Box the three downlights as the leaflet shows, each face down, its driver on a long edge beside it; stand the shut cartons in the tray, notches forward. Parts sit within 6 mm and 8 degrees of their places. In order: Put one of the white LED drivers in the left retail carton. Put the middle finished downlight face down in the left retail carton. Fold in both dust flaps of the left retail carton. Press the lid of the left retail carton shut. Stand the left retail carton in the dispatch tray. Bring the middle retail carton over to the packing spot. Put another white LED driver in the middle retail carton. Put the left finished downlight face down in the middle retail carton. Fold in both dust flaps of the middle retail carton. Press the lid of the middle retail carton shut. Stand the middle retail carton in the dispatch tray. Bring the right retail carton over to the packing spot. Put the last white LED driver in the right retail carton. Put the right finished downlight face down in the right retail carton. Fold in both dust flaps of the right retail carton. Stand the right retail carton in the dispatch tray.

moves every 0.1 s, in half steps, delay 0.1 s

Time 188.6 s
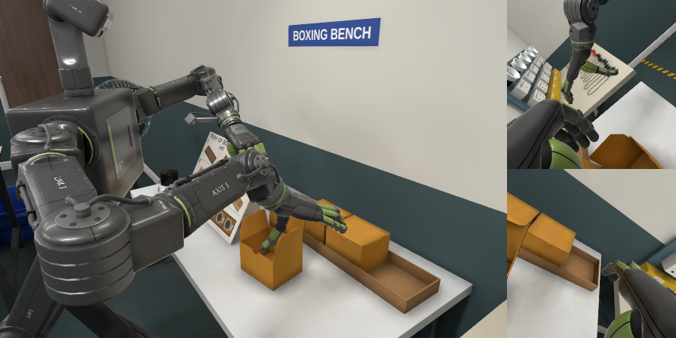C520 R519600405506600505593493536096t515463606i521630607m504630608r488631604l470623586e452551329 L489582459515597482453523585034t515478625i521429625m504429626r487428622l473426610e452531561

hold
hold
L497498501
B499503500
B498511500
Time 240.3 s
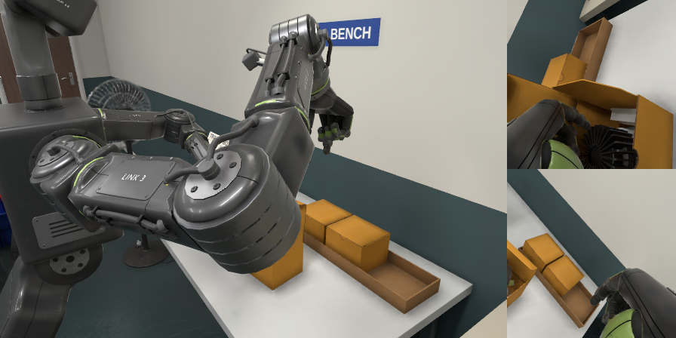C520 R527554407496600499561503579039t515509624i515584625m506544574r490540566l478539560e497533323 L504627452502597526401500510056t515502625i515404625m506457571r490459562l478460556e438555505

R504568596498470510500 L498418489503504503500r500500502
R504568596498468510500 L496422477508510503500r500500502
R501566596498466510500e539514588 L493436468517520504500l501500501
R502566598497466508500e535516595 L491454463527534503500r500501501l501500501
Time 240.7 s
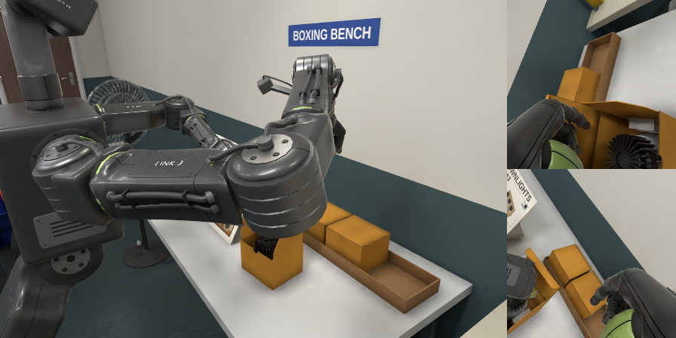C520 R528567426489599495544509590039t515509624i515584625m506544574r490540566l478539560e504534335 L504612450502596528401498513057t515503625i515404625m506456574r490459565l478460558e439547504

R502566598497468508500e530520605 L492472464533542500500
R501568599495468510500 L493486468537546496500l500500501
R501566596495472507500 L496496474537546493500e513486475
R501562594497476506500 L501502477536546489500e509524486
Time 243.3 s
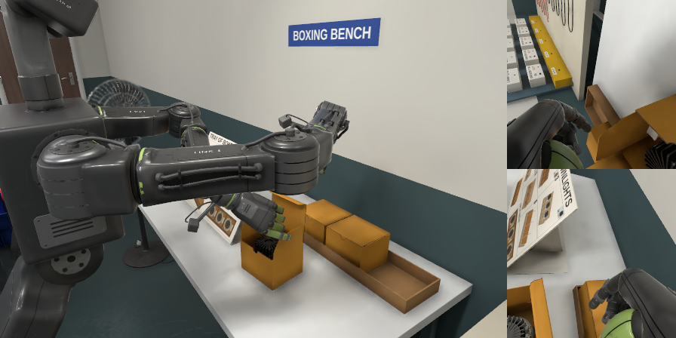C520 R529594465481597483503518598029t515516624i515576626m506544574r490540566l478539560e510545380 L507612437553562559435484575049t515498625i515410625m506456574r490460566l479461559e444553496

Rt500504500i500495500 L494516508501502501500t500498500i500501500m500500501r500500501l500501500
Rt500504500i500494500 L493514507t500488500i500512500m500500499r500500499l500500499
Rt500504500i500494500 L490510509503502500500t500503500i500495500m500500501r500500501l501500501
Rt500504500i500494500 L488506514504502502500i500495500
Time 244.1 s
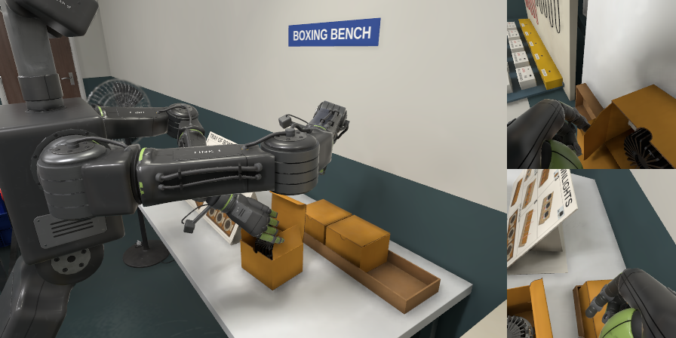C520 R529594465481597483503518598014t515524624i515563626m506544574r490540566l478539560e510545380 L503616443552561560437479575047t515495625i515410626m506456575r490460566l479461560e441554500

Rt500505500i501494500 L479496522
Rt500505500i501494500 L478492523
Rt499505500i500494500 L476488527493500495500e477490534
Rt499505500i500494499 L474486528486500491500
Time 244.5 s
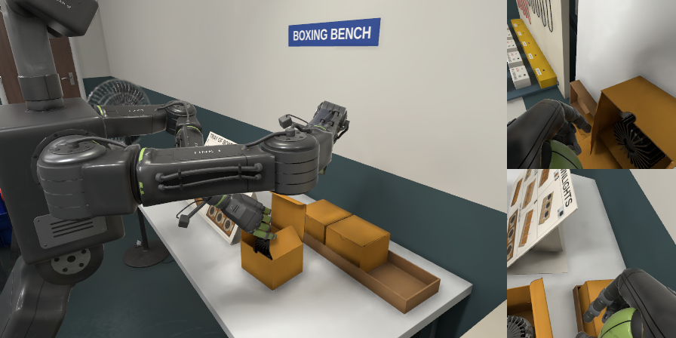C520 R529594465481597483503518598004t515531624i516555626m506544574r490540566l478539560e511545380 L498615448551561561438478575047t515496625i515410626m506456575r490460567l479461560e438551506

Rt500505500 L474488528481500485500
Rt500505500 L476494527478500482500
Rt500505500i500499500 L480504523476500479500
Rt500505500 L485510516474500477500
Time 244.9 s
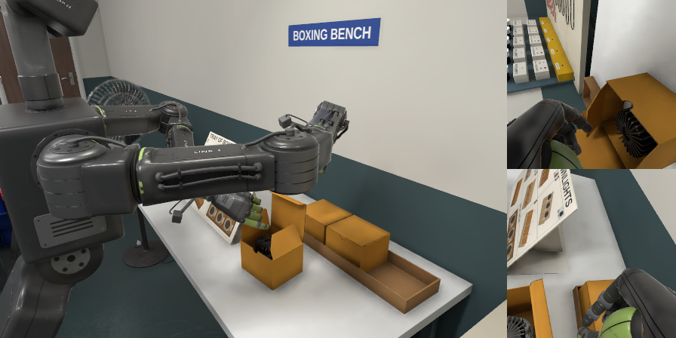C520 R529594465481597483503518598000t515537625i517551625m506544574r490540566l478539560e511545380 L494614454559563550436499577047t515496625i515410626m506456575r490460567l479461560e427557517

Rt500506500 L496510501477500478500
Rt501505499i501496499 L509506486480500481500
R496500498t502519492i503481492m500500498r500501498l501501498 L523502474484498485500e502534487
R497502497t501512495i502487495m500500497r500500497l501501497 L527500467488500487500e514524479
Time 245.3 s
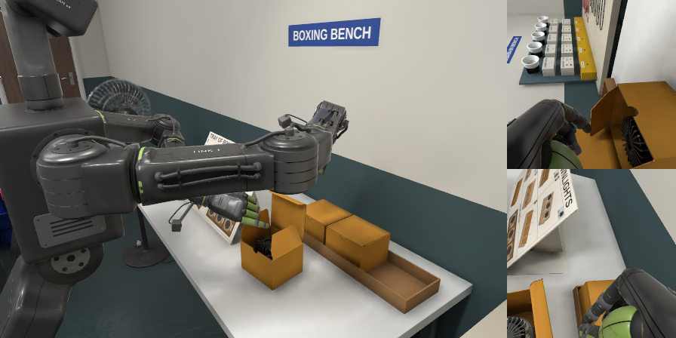C520 R529595465481597483503518598000t515541624i518551625m506544573r490540566l479539559e510545380 L496615451567562541437520575047t515496625i515410626m506456575r490460567l479461560e422567518

R495508494t500504498i500495498m500500497r500500497 L524502470491500490500e512526478
R493516493500502500500i500497499m500500497r500500497l500500497 L518508475
R489522491t501504499m500500497r500500497 L511512482505500506500
R489524491499502499500m500500497l500501498 L508514488516502515500
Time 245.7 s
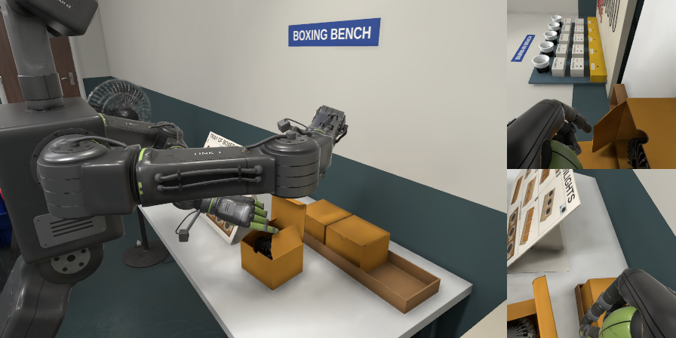C520 R528598464481597483504518598000t514540624i517551626m506544569r490540562l479540555e511547378 L500617446569561539437523574047t515496625i515410626m506456575r490460567l479461560e426570514

R488522489r500501498 L502520496522500518500
R485518486501502499500 L497526500523500520500
R482510486 L494530503518500514500t500499500i500502500e522484483
R480502483m500500501 L494528503510500508500t500493500i500508500m500500498r500499498l500500498e512498486
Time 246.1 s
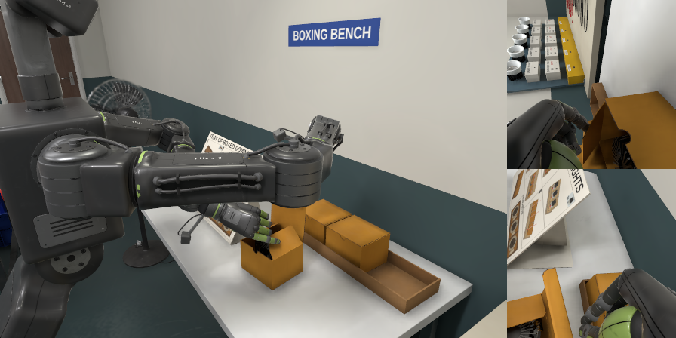C520 R526602461482597484506517598000t514540624i518551626m506544567r490541560l479541554e511549374 L501623446561562549436503577047t515496625i515411626m506456575r490460567l479461560e432566509

R475496482 L494524503504500504500t500494500i500506500m500500497r500500497
R473496479t501504498 L496518501501500501500t501493500i501506500m500500497l500500497
R469498477 L497510503t501494500i501505500m500500497r500500497
R465500473 Lt501494500i501506500m500500497r500500497l500500498
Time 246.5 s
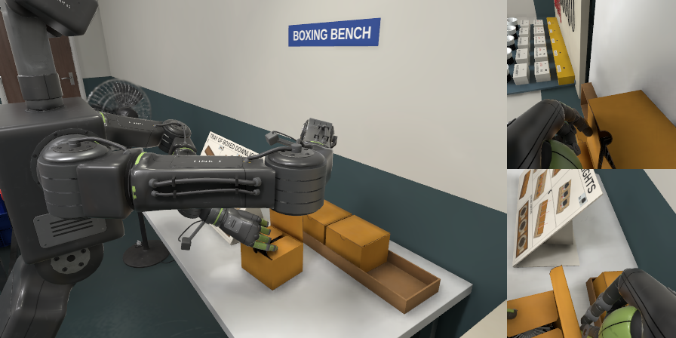C520 R520602456482597484506517598000t515540624i518551626m506544568r490541560l479541554e512548367 L500627446560562550436501577038t514489625i515417626m506456571r490460563l479461557e432568508

R463504471i500497499e500496470 L497504503m500500497r500500497l500500498
R466508471t500503499e499496469 Lt502500500i501502500m500500497r500500497l501499498
R469510474 L494500500t502503500i501499500m500500497l501499498
R470512479499500501500 L489492497t502504500i501497500r500499499l500499498
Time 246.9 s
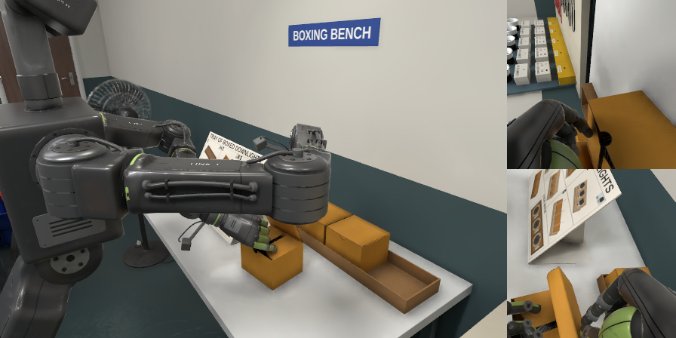C520 R513604450482597484506517598000t514540624i517551626m506544568r490541560l479541554e511548360 L500627446560562550436501577035t514487625i515418626m506456567r490460560l479460554e432568508

R475512482 L478474485t501505500i500497500m501500500l499500500
R477512483 L467456476t501504500i500497500m500500502r500499501l500500501
R478514485 L458442465t500505500i500495500m500501507r500500507l500501506e516476491
R481514488 L455438462t500505500m500500506
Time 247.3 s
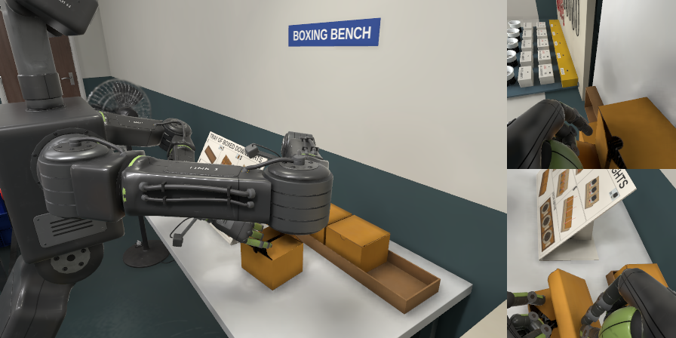C520 R508608446482597484506518598000t514540624i517551626m506544568r490541560l479541554e511549356 L494619441560562550436501577042t515492625i515414626m506457569r491459562l479460556e434565507

R482520486 L461450468m500500505
R480528483 L473464479
R478534485 L485482489
R479536486
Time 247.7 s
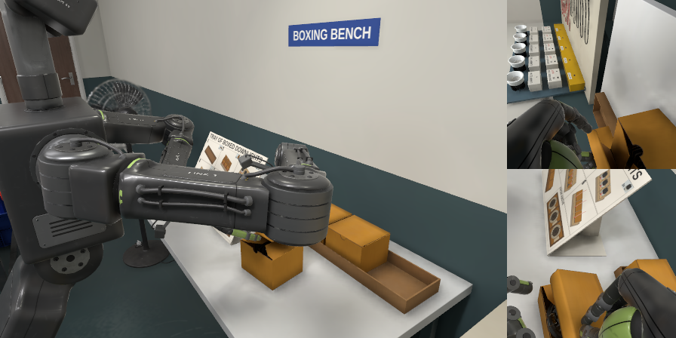C520 R504614443481597484506518598000t514540624i517551626m506544568r490541560l479541554e510552353 L488611436560562550436501577047t515496625i515411626m506457574r490459566l478461559e436563505

R482538486
R485538489e498510491
R489532494
R492524497
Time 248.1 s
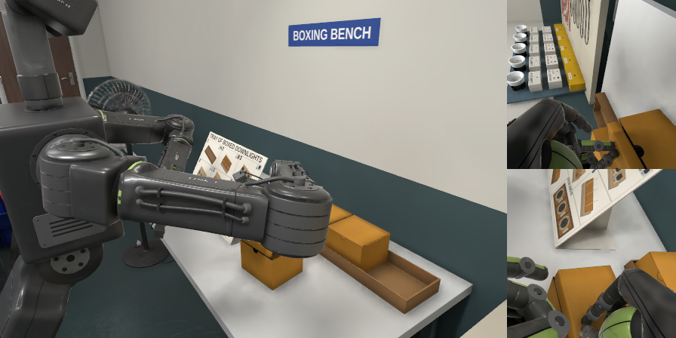C520 R502622440481597484506518598000t514540624i517551626m506544568r490541560l479541554e509555351 L488611436560562550436500576047t515496625i515411626m506457574r490459566l478461559e436563504

R493516498
R496510498
R497504500
hold
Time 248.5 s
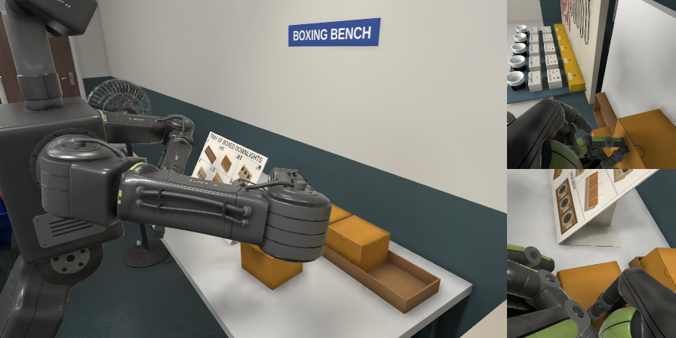C520 R501625440481597484506518598000t514540624i517551626m506544568r490541560l479541554e509556351 L488611436560562550436500577047t515496625i515411626m506457574r490459566l478461559e436563504

hold
R497490500 L484502512499498501500
R496478501 L468508524497496503500
R495466507503506497500 L446514541494490505500e470510532
R497462511506516495500 L429516559491482508500e458510546
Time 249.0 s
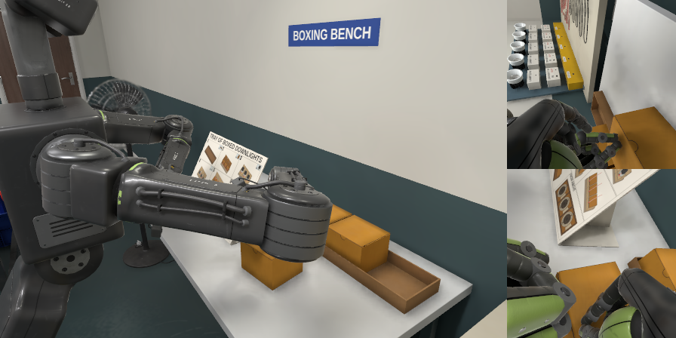C520 R501622440481597484506518598000t514540624i517551626m506544568r490541560l479541554e509554350 L484613439558564550434501575047t515496625i515411626m506457574r490459566l478461559e432564509

R496470517510532491500 L421506571488474514500e446510554
R496480522514546485500 L427488577481466517500e439498558
R493488525515556481500 L439462579474458518500e436482558
R492492526515560478500 L456438580469452520500e435464559
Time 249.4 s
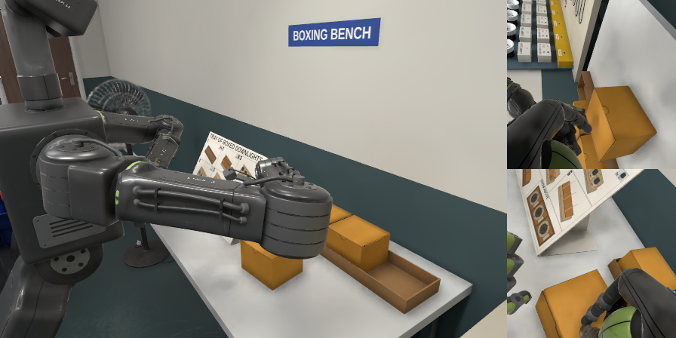C520 R501617445488599496534508594000t514540624i517551626m506544568r490541560l479541554e509554349 L467613455539576552419501559047t515496625i515411626m506457574r490459566l478461559e419564521

R493494531514560477500 L476418578464448519500e436450552
R496494531512556478500 L492404575464448517500e441440545
R496494525508542482500 L501398569464452511500e443442535
R495494518505528488500 L505396568464454508500e440444532
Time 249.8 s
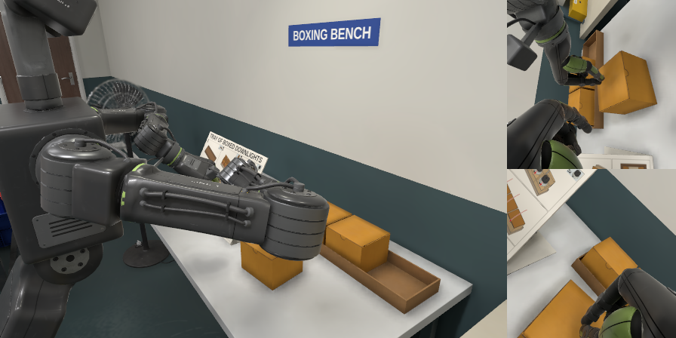C520 R501616451505600508569491572000t514540624i517551626m506544568r490541560l479541554e510561360 L462596471510591539403500525047t515496625i515411626m506457574r490459566l478461559e406552532

R497498508502514493500 L506398570466456504500
R497500500 L505400571469460501500
L499406576472464499500
R499498499500500500500i501498499 L494414583475468499500
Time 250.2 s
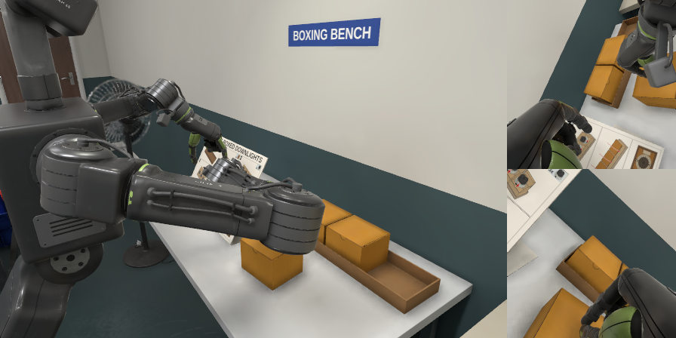C520 R501615453510599509575487565000t514540624i517551626m506544568r490541560l479541554e510562363 L464574487499599516400500493047t515496625i515411626m506457574r490459566l478461559e392544537

L487428584479474498500
L483440583483478496500
L483458564490484498500
L487472542496492498500
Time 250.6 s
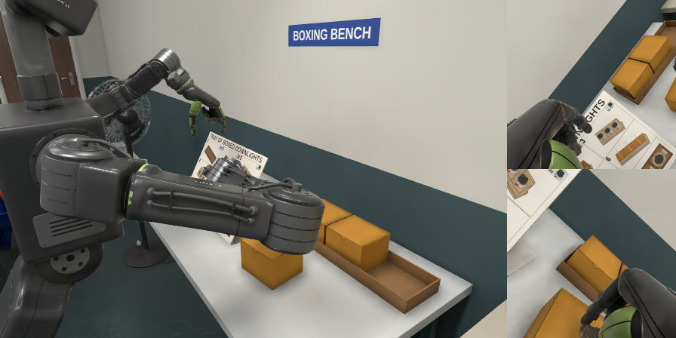C520 R501615453510599508575487565000t514540624i518551625m506544568r490541560l479541554e510562363 L461560504499600501403499474047t515496625i515411626m506457574r490459566l478461559e379541538

Ri500497499 L495488518499496499500
L498496504
hold
L499498496
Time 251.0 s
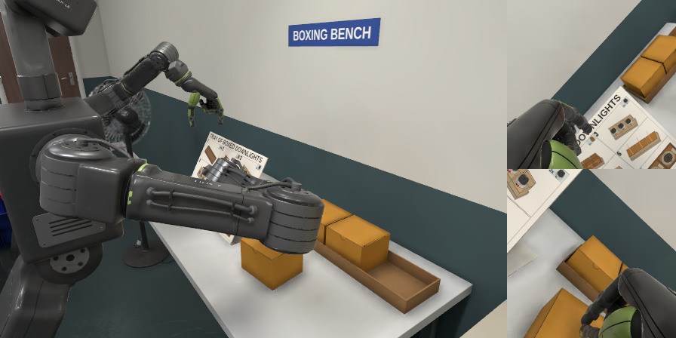C520 R501615453510599508575487565000t514540624i518551625m506544568r490541560l479541554e510562363 L460558509500600499404500471047t515496625i515411626m506457574r490459566l478461559e377541539

hold
hold
L499498496
R499500496 L500496494
Rt501503499 L500496494
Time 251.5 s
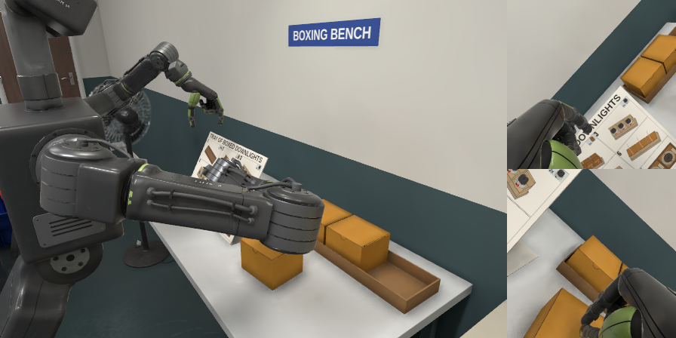C520 R501615453510599508575487565000t514540624i518551625m506544568r490541560l479541554e510562363 L460558508500600499404500471047t515496625i515411626m506457574r490459566l478461559e378541538

L499498496
hold
hold
Rt500501500i500501500
Rt498487503i498523504m500502513r500499502l501499501
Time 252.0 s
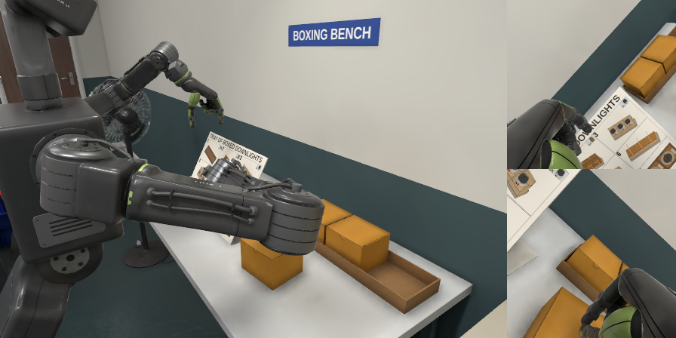C520 R501616453510599508575487565000t515540624i518551625m506544568r490541560l479541554e510562363 L460558508500600499404500471047t515496625i515411626m506457574r490459566l478461559e378541538

Rt500455501i499552499m498522538r499504528l502497515
Rt500437491i503569485m497563544r495538553l499513542
Rt501444484i505552481m498577526r494579543l493555546
Rt500463481i504528484r496579517l489583516
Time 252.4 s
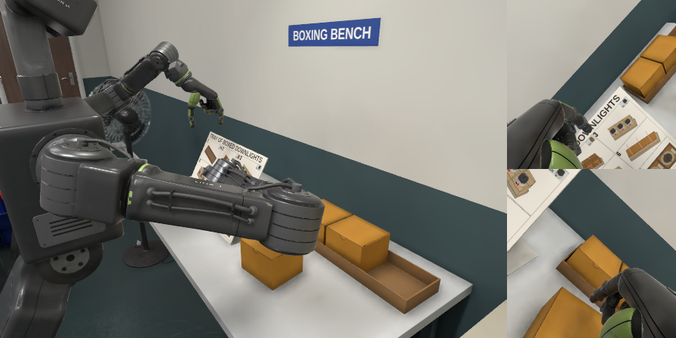C520 R501616453510599508575487565068t514501626i517601625m504566608r489545591l480537574e510562363 L460558508500600499404500471047t515496625i515411626m506457574r490459566l478461559e378541538

Ri502508494r501549495l490570487
Rt501493494i501505495m501513494r503515494l497534479
Rt501498497r502510494l500510490
Rt499500499i500502497l501503496
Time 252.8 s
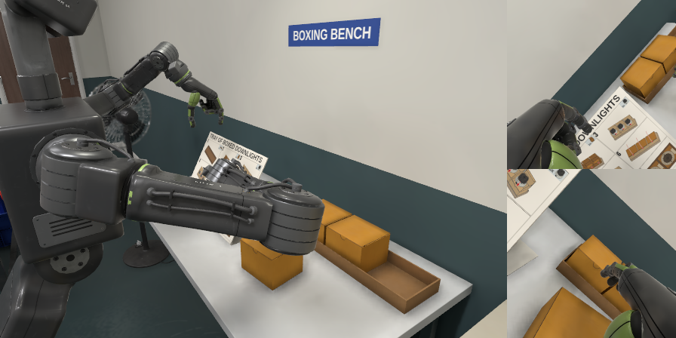C520 R501616453510599508575487565096t515464607i521629609m504627610r487624608l469623586e510562363 L460558508500600499404500471047t515496625i515411626m506457574r490459566l478461559e378541538

R499502499t500500499
R500510500
R501524499t501500500
R501540499500502500500
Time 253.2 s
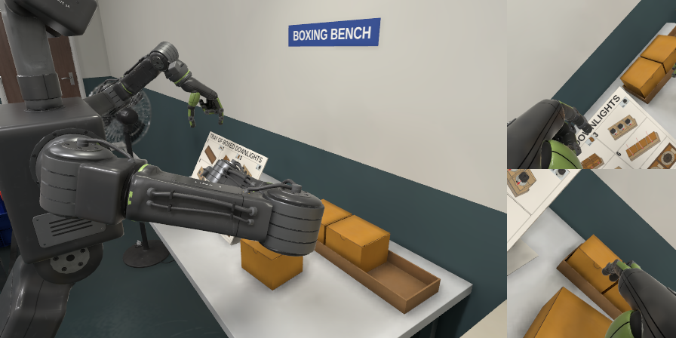C520 R501617453510599508575487565096t515464606i521630607m504630608r487631604l470623585e509564363 L460558508500600499404500471047t515496625i515411626m506457574r490459566l478461559e378541538

R501548499
R500550497
R500546497
R497536497
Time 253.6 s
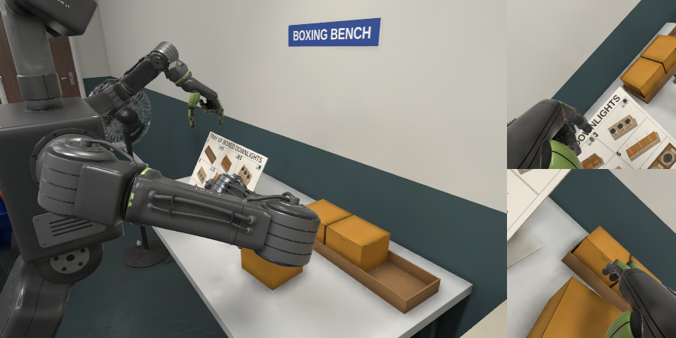C520 R502627453510599508576487564096t515464606i521630607m504630608r487631604l470623585e508569364 L460558508500600499404500471047t515496625i515411626m506457574r490459566l478461559e378541538

R499522499
R500512497
hold
R499500499
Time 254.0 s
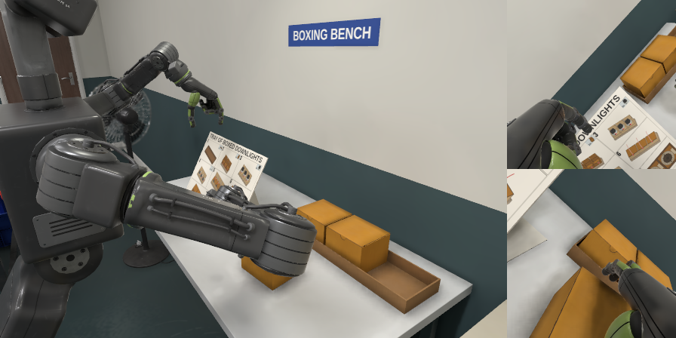C520 R502633453510599508575487564096t515464606i521630607m504630608r487631604l470623585e507572363 L460558508500600499404500471047t515496625i515411626m506457574r490459566l478461559e378541538

hold
R499498499
hold
Rt500504505i500495505m500495505r500495505l502495506
hold
Rt500504504i500495504l502495505
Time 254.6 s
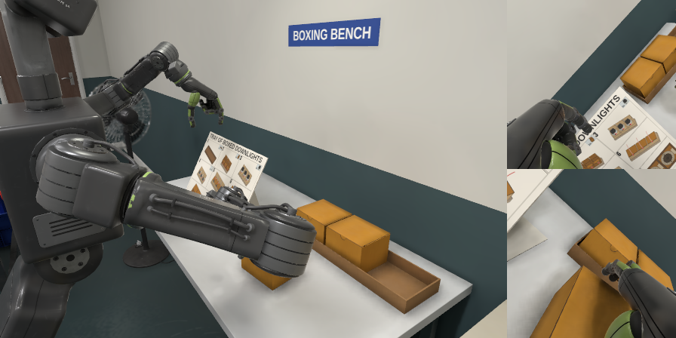C520 R501633453510599508575487564096t515466609i521628609m504628610r487628607l471620589e507572364 L460558508500600499404500471047t515496625i515411626m506457574r490459566l478461559e378541538

Rt500504503i500494505m500495504r500495504l501495505
Ri500494504m500495504r500495504l500495505
Rt500503502i500495504m500495504r500495504l500495504
Rt500503502i500494504m500495504r500495504l500495504
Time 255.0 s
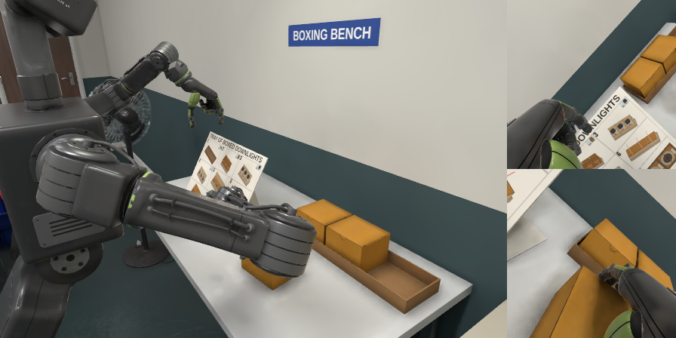C520 R501633453510599508575487564096t515471613i521621615m504622616r487622612l472613596e507572364 L460558508500600499404500471047t515496625i515411626m506457574r490459566l478461559e378541538

Rt500503502i500501500m500495504r500495504l500496503
Rt500504502i500501499m500495503r500494504l500496503
Rt500504502m500494503r500494504l500493505
Rt500505502m500499500r500499500
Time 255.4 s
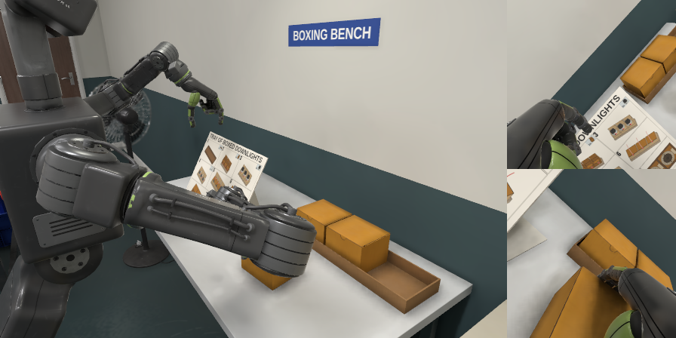C520 R502633453510599508575487564096t515475616i521620615m504616620r487617616l472608600e507572364 L460558508500600499404500471047t515496625i515411626m506457574r490459566l478461559e378541538

Rt500505503
Rl500498501
Rt500503502
Rt500505502i500496502m500498501r500499500l500507495
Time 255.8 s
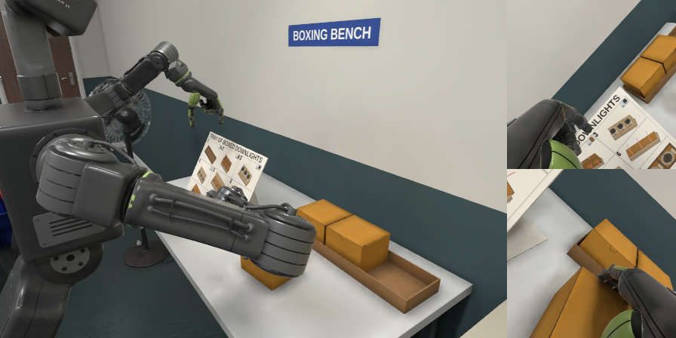C520 R502633453510599508575487564096t515480619i521621615m504616620r487617616l472603603e507572363 L460558508500600499404500471047t515496625i515411626m506457574r490459566l478461559e378541538

Rt501518505i500490505m500494502r500497501
R500496497t501531506i499484506m500490502r501495502
Rt501532505i499484505m500489502
R499496499i499483506m500487503r500494502l500499501
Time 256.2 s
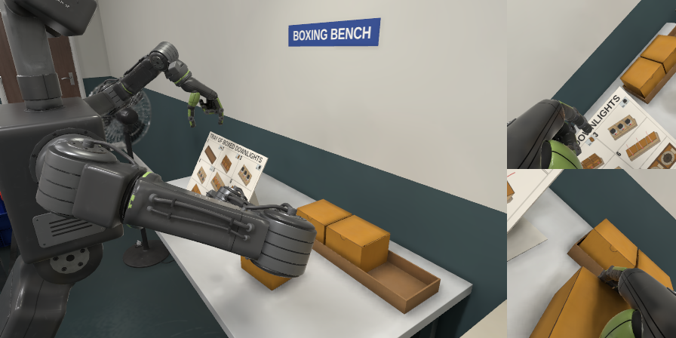C520 R501633453510599508575487564096t515487621i521617617m504615620r487616616l472610598e507572363 L460558508500600499404500471047t515496625i515411626m506457574r490459566l478461559e378541538

R499492499t500528504m500487503r500494502e503492503
R499490499501500499500t500528503e503492503
R500490500t499528503
R500488497
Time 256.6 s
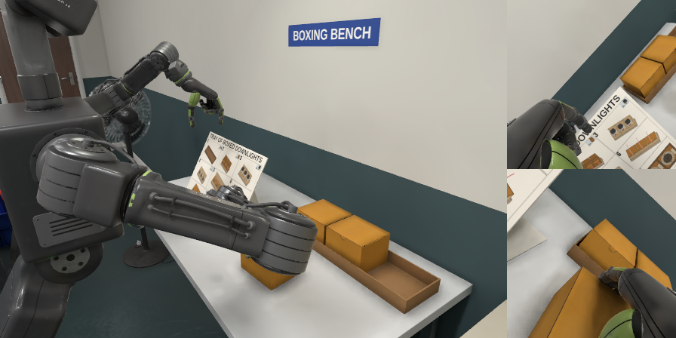C520 R501632453510599509575487564096t516488621i520615618m504613621r487614617l472609599e507571363 L460558508500600499404499471047t515496625i515411626m506457574r490459566l478461559e378541538

R500484497
R499480499
R499472499
R499470499t498529504i501486505
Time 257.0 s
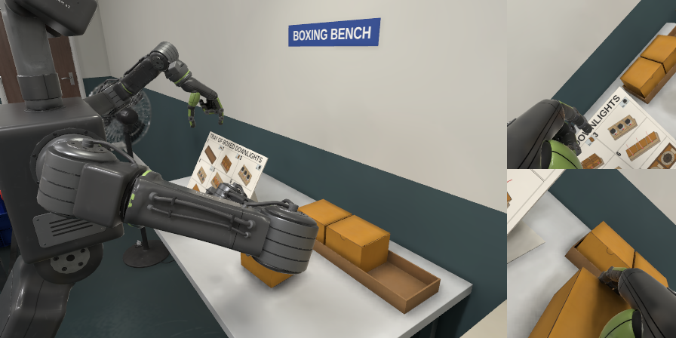C520 R502630453510599509575486564096t515488621i520615618m504612621r487614617l472609599e507570363 L460558508500600499404500471047t515496625i515411626m506457574r490459566l478461559e378541538

R499474499
R499482499
hold
R500494497
